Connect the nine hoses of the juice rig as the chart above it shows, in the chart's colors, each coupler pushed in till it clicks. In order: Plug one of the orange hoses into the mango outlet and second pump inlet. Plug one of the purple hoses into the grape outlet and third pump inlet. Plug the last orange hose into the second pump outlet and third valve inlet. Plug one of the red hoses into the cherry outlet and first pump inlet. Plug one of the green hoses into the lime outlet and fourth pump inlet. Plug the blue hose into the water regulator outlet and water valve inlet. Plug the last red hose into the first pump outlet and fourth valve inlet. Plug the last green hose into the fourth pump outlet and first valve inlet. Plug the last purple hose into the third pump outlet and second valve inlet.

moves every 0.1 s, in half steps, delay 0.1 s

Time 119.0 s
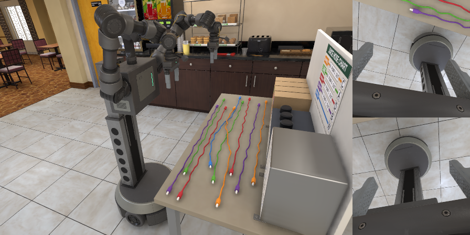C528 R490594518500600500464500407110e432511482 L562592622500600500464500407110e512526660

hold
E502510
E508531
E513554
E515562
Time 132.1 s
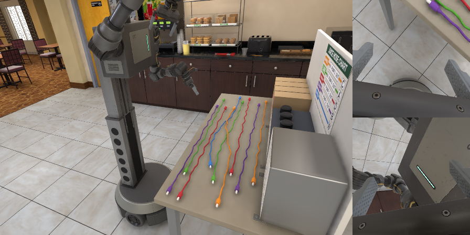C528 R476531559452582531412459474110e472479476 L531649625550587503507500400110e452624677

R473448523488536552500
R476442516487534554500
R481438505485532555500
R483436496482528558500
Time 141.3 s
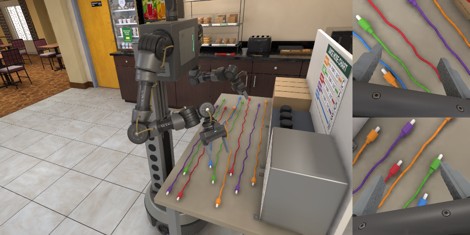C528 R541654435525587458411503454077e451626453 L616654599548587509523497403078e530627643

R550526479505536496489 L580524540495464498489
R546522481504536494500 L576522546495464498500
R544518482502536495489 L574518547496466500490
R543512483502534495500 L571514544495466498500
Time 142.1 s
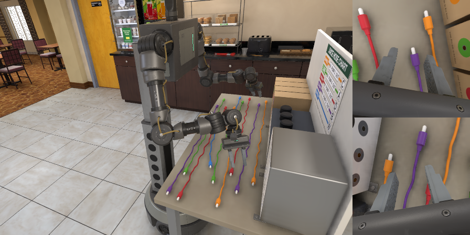C528 R560663426509588453401511502035e477625445 L647662616541588524566489426035e552627633

R563538474502528495497 L585538523497472497496
R552534479500520496500 L568534515497478497500
R535524486501514497500 L545522508497486497500
R517512494501508497500 L521510503499494498500
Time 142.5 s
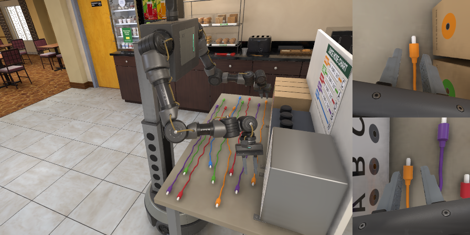C528 R572669422503588453403513519030e491622444 L662669621537588529579487440029e566623627

L505502502
hold
hold
L499500498500500500500
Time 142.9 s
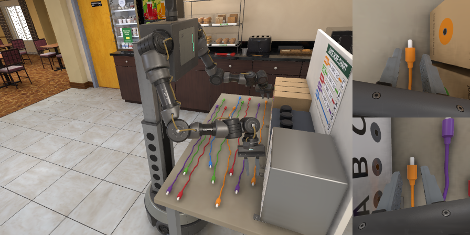C528 R573670421502588453403514522030e494621445 L664670621537588529579486441029e569622625

R501506497500502500500 L502506499
R505514496500506500500 L505518498
R505524496500508500500 L507528497
R505532496500506500500 L505534498
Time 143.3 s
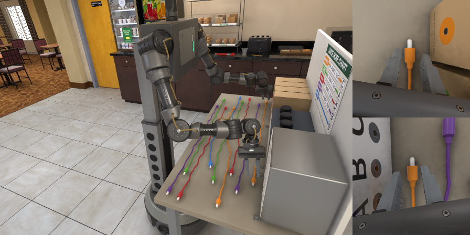C528 R573672421501588453404514524030e495621445 L665672621537588529579486441029e569622625

R502534499 L504532498
R500530500 L500526500
R500518500 L498516501
R500508500 L498508501
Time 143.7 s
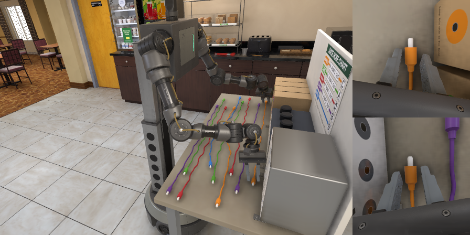C528 R574679420500588453404514526030e496621445 L665678621537588529579486441029e570622623

hold
hold
R501502502500500500470 L502500499500500500471
hold
hold
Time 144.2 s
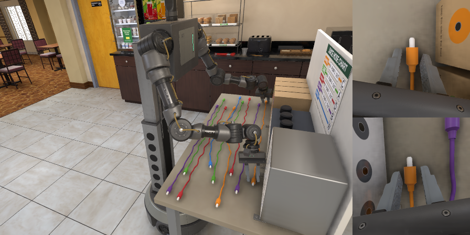C528 R574679420500588453404514526030e497621445 L665679621537588529579486441029e570622622

hold
hold
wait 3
R499488503500496500500 L498488501500504500500
R501474506499490498500 L496474502499508498500
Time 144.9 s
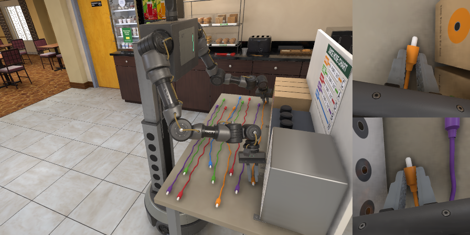C528 R574679420500588453404514526017e497621445 L665679621537588529579486441017e570622622

R506452522496484491500 L495452504499516494500
R509436540492478486500 L493438508498522492500
R518424558489474481500 L493428510499526487500
R525422570487472477500 L493428510500526485500
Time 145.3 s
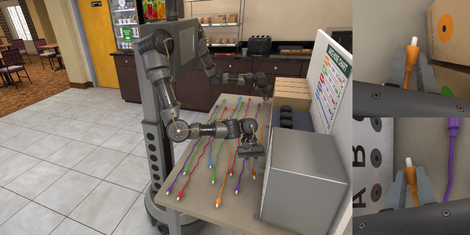C528 R575671424509587451403520516017e492621443 L665671621543587525573483433017e565623626

R528424575487472475500 L494432511501526484500
R529426579487470475500 L494432511501526484500
R530430581486470478500e539452451 L495434509503528483500
R532434584486468480500e555450462 L496436511506528484500e477512478
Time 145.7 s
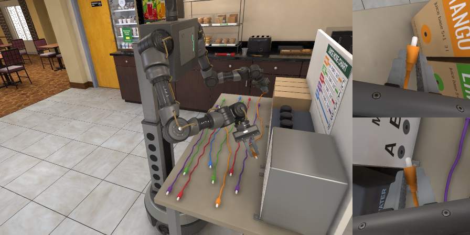C528 R580655439533578447407536494017e493614432 L663656624555582516557477421017e557627626

R534438588486468484500e567450474 L495444513511528486500e485510476
R536444593485466487500e576452489 L496450515514530487500e492508468
R539456601487464491500 L497462512516532491500e499506465
R541468600489464494500 L497470512517530494500
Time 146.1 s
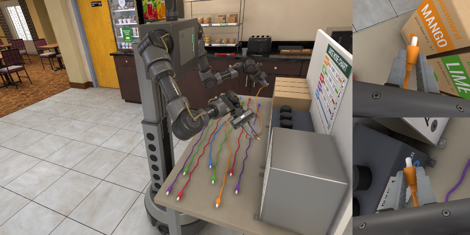C528 R586643457554567449416544470017e506604426 L662645626566575508537477410017e553629620

R542484602491464500500 L499484512521530497500
R543496599491462504500 L498498510523532503500
R543512599495462509500 L501512511525532506500
R541524595498464514500 L502522510526530508500
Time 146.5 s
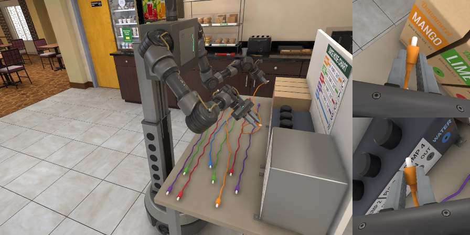C528 R594639476566563460427542447017e519600432 L662641628569572504516490402017e555629617

R540538592501466517500 L504532509525528511500
R539544585504466518500 L502538508525528515500
R538550584507466519500 L502544505525528517500
R537554580509468520500 L505550506524528518500
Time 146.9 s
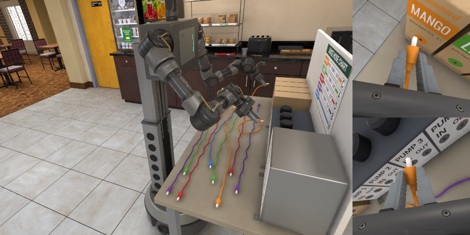C528 R603645495567570475438535430017e523607445 L662647630564577504496508400017e557627625

R536560578512470521500e511528576 L504554505522528519500
R534562575512470521500e521514570 L504554505521528517500
R533562562511470519500e527502554 L507558501518528516500
R528558542507472515500e525494535 L511556499512526512500
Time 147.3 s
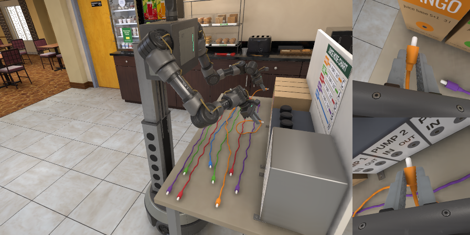C528 R610657511559580494449532420017e525613459 L663657631555583505475522406017e560623633

R522546519504478509500e519488513 L513544494507520506500
R513534505502486504500 L510530493503514503500
R506516495502494499500 L505514496
hold
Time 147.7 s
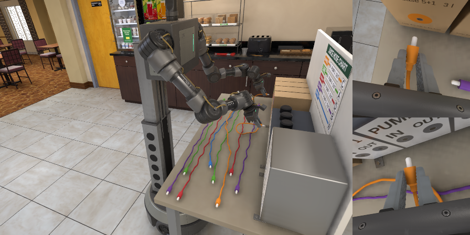C528 R615667517553585505460531414017e529611464 L665667630551586503461526412017e564620637

R499500498500500500500
hold
hold
hold
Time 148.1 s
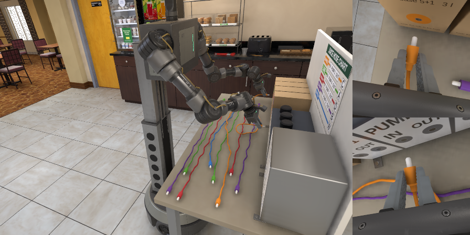C528 R615667516553584506461531413017e529611464 L666667630551586502460526412017e564620637

R499500498
hold
hold
hold
L500500500500502500500
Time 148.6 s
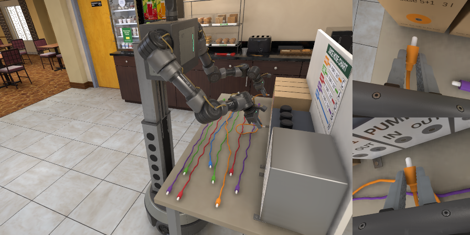C528 R615667516553584506461531414017e529611464 L666667630551586502460526412017e564620637

hold
hold
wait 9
R511498495502498504500 L511500495501498502500
R523496492502498505500 L521498493504498505500
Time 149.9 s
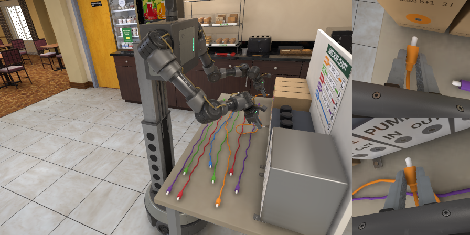C528 R615667516553585506461531414017e529611464 L666667630551586502459526412017e564620637

R530496489 L528498489
R528500489 L527500488
R530500484 L532500483
R535498484 L537498481
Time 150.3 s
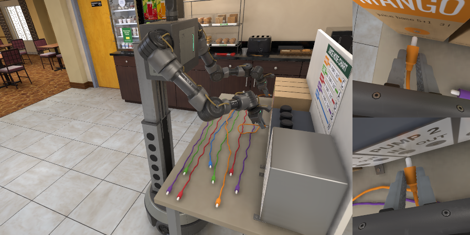C528 R620667514551586508461531413017e533609466 L671667628549587504460526412017e569618636

R536498483 L542498481
R544498480 L548498480
R541500484 L545498482
R535500484 L533498485
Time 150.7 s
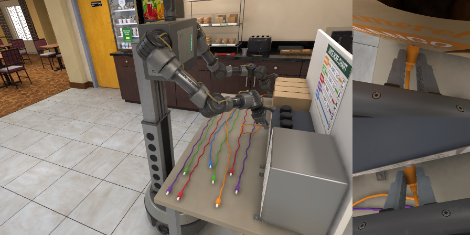C528 R623667512549587508461530413017e537606468 L675667626547588505460526412017e576614633

R513498494e493504484 L516498493
R500498500 L501498497
R496498502 L499498498
L501498497
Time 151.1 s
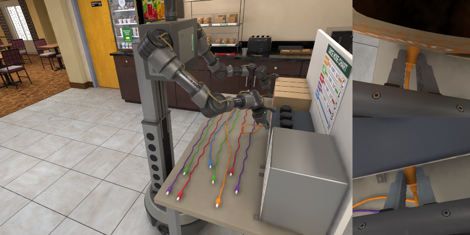C528 R624667512550586508461530413017e536606466 L675667626547588505460526412017e575615634

L503498497
R500498500 L503498497
hold
hold
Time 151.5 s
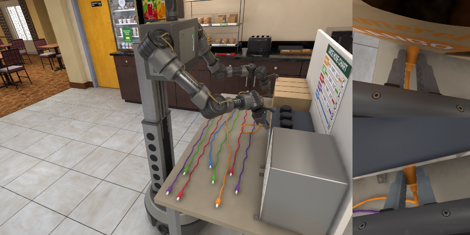C528 R624667512551586508461531413017e536606466 L675667626548588504460526412017e575616634

R497498499502500499510 L501498497499500498510
R497498499500500500505 L501498497497500499508
R497498499500500500500
L499498498499502498500
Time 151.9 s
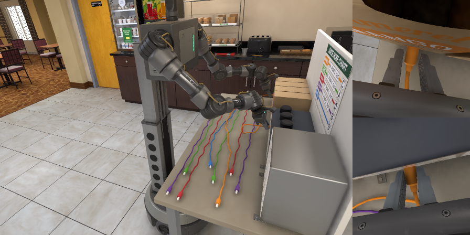C528 R624667512551586508461531414025e535606466 L676667626548588504460526412027e575616634

L498500501
R501500502 L499500503
R496496502 L496494502
R491486500 L492484497
